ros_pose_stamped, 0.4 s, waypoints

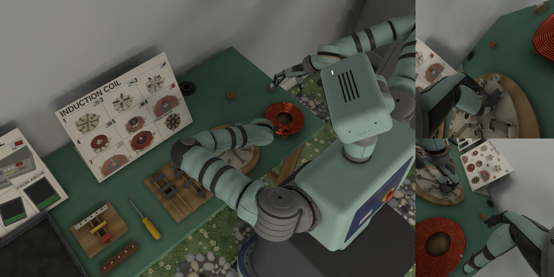R 434 -239 911, 0 0 -100, 82 57 0, 81, tips 13 -10 103, 20 89 104, 5 90 105. L 433 -6 789, 0 0 -100, -100 1 0, 5, tips 13 -27 104, 13 -51 105, 5 -37 57. Base. Camera -51 561 1960, 41 -35 -84, -65 -76 0
right_pose: {position: {x: 0.4338, y: -0.2391, z: 0.9105}, orientation: {x: -0.466, y: -0.885, z: -0.001, w: 0.001}}
right_gripper: {position: 0.0806}
right_thumb: {thumb_x: 0.0127, thumb_y: -0.0104, thumb_z: 0.1033}
right_index: {index_x: 0.0199, index_y: 0.0889, index_z: 0.1043}
right_middle: {middle_x: 0.0054, middle_y: 0.0896, middle_z: 0.1053}
left_pose: {position: {x: 0.4328, y: -0.0063, z: 0.7885}, orientation: {x: 0.705, y: -0.710, z: -0.002, w: 0.001}}
left_gripper: {position: 0.0047}
left_thumb: {thumb_x: 0.0133, thumb_y: -0.0269, thumb_z: 0.1044}
left_index: {index_x: 0.0129, index_y: -0.0515, index_z: 0.1053}
left_middle: {middle_x: 0.0054, middle_y: -0.0368, middle_z: 0.0574}
base: {forward: 0.0000, left: 0.0000, turn_left: 0.000}

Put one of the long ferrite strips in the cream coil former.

right_pose: {position: {x: 0.4339, y: -0.2389, z: 0.9105}, orientation: {x: -0.466, y: -0.885, z: 0.000, w: 0.001}}
right_thumb: {thumb_x: 0.0126, thumb_y: -0.0103, thumb_z: 0.1033}
right_middle: {middle_x: 0.0049, middle_y: 0.0896, middle_z: 0.1053}
left_pose: {position: {x: 0.4329, y: -0.0063, z: 0.7883}, orientation: {x: 0.705, y: -0.710, z: -0.002, w: 0.001}}
left_gripper: {position: 0.0090}
left_thumb: {thumb_x: 0.0132, thumb_y: -0.0236, thumb_z: 0.1045}
left_index: {index_x: 0.0130, index_y: -0.0555, index_z: 0.1053}
left_middle: {middle_x: 0.0054, middle_y: -0.0368, middle_z: 0.0576}
base: {forward: 0.0001, left: 0.0002, turn_left: 0.000}
